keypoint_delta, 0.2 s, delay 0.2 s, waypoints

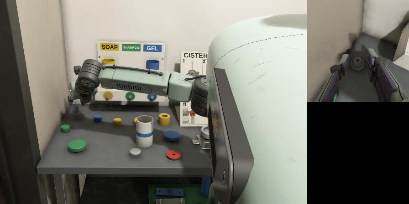R -277 431 945, -39 66 64, 85 0 52, 36. Camera 518, 2 41 91, 100 -4 0

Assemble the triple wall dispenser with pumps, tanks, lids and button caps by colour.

R495523508
